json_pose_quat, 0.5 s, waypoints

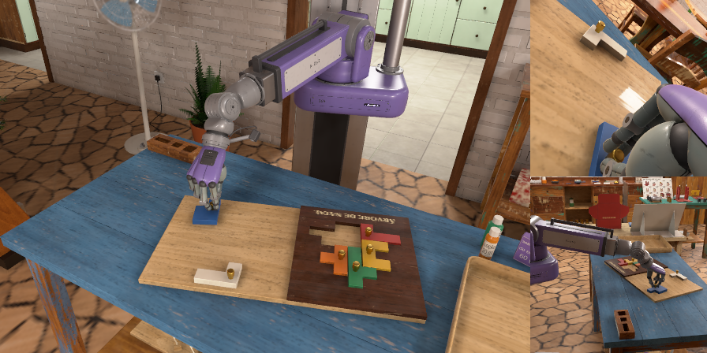R 584 -268 44, 0 0 -100, 99 -14 0, 6, tips 15 36 122, 23 54 121, 6 59 123, -9 30 73, -16 30 64. Camera 1398 -34 661, -83 -11 -54, -15 99 3
{"arm": {"position": [0.584, -0.268, 0.044], "rotation": [0.001, -0.755, -0.656, 0.001], "gripper": 0.006, "thumb": [0.015, 0.036, 0.122], "index": [0.023, 0.054, 0.121], "middle": [0.006, 0.059, 0.123], "ring": [-0.009, 0.030, 0.073], "little": [-0.016, 0.030, 0.064]}}

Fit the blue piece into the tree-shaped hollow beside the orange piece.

{"arm": {"position": [0.584, -0.268, 0.063], "rotation": [0.001, -0.754, -0.656, 0.000], "gripper": 0.000, "thumb": [0.016, 0.045, 0.118], "index": [0.023, 0.050, 0.120], "middle": [0.006, 0.054, 0.121], "ring": [-0.008, 0.028, 0.066], "little": [-0.016, 0.030, 0.058]}}
